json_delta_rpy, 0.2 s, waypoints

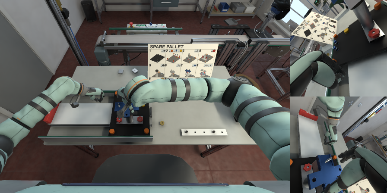R 364 84 247, 0 0 -100, 79 61 0, 81, tips 13 -10 103, 19 90 104, 5 83 106. L 460 250 119, 0 0 -100, -50 86 0, 0, tips 11 -37 100, 17 -38 103, 6 -39 103. Base. Head 0 54. Camera 76 2 718, 57 0 -82, 0 -100 0

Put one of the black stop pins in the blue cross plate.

{"right": {"thumb": {"thumb_x": 0.1, "thumb_y": 0.1, "thumb_z": 0.2}, "index": {"index_x": 0.0, "index_y": -0.6, "index_z": 0.3}, "middle": {"middle_x": 1.0, "middle_y": 4.7, "middle_z": -0.1}}, "left": {"rotation": {"roll": 0.1, "pitch": 0.0, "yaw": 0.0}, "thumb": {"thumb_x": 3.0, "thumb_y": -21.5, "thumb_z": -16.0}, "index": {"index_x": 0.0, "index_y": 10.5, "index_z": -5.4}, "middle": {"middle_x": -4.6, "middle_y": 10.4, "middle_z": -6.9}}}
